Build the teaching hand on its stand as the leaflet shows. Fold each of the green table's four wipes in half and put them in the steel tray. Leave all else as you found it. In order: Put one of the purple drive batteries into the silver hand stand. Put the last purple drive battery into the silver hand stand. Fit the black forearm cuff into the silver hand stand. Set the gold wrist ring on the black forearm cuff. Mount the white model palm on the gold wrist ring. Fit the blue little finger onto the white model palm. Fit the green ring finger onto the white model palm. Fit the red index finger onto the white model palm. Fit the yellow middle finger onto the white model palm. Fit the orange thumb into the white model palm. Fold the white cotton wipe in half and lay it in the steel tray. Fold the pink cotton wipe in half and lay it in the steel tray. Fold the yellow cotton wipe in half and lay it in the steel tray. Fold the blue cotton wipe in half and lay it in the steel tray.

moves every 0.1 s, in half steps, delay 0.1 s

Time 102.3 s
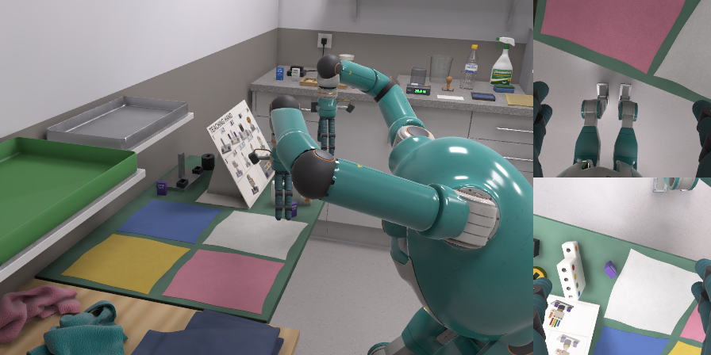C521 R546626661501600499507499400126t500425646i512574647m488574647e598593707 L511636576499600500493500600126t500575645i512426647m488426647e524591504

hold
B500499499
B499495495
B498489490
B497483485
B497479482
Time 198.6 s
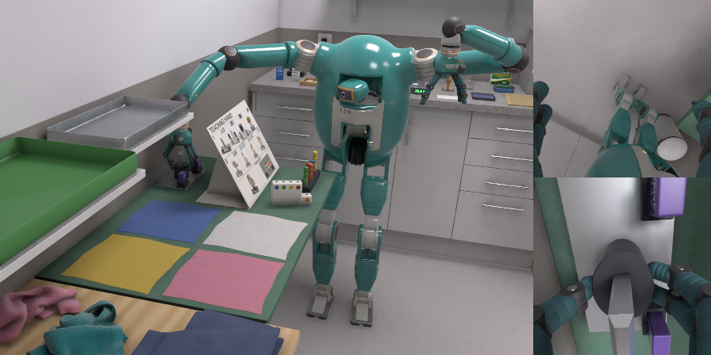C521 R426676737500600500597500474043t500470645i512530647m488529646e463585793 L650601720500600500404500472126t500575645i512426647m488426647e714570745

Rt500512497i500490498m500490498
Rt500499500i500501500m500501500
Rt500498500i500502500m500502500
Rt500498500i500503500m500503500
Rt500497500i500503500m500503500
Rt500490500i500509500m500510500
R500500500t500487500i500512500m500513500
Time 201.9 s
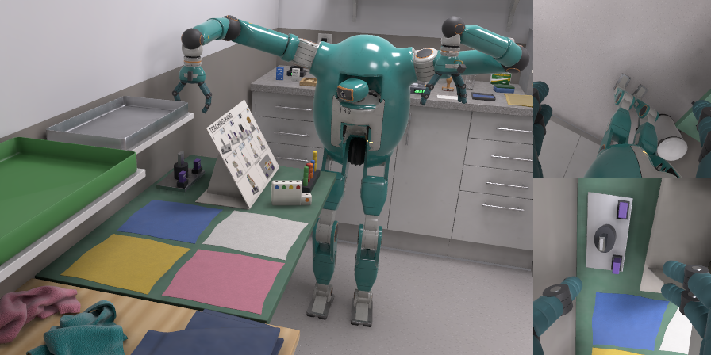C521 R441617737499600500600501497074t500454645i512545647m488545647e463557808 L649601720500600500404500472126t500575645i512426647m488426647e714570745

R593464487500474500500
R596476484501474498500
R595492483501474498500
R593506482500474500500
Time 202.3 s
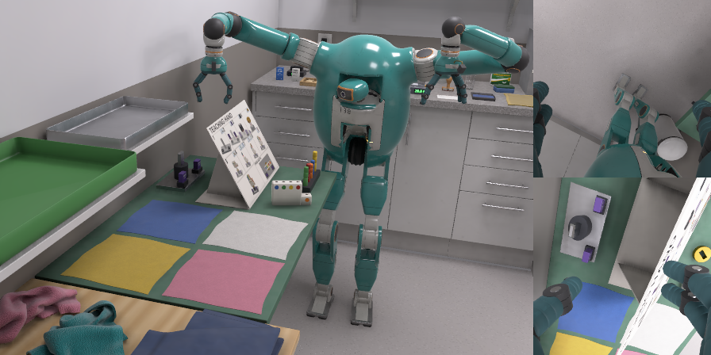C521 R461610734499600500599501516074t500454645i512545647m488545647e464555808 L649601720500600500404500472126t500575645i512426647m488426647e714570745

R593518482498476499500e506490480
R596524482499476497500
R590528483501476498500
R584534481500474500500
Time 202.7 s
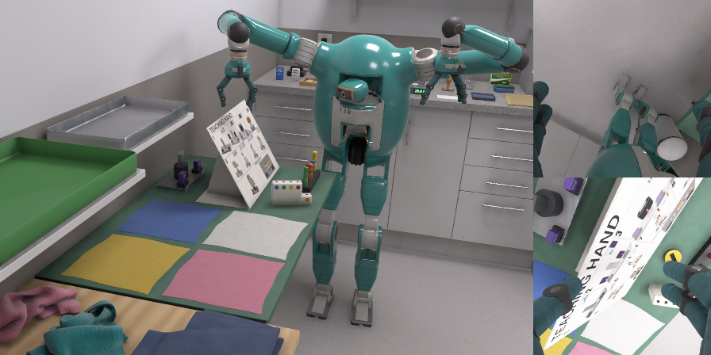C521 R482614730499600500594501535074t500454645i512545647m488545647e466554802 L649601720500600500404500472126t500575645i512426647m488426647e714570745

R576542483500478500500
R570548484500480500500
R568558485498480499500e515510455
R565570485499480497500e515514455
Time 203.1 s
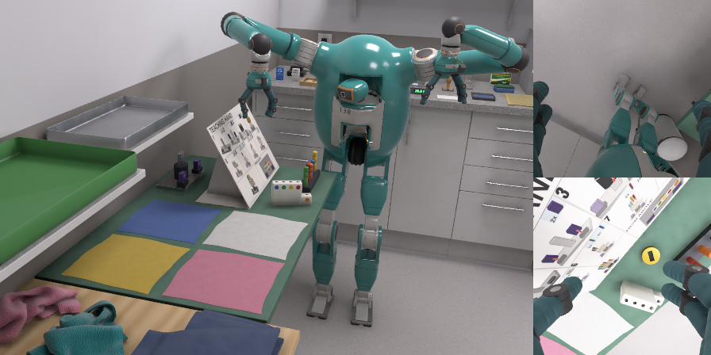C521 R498624726499600500587501550074t500454645i512545647m488545647e469555793 L649601720500600500404500472126t500575645i512426647m488426647e714570745

R560580485501480498500e517518452
R552586486500480500500e517526452
R544586488500482500500
R537588491500484500500
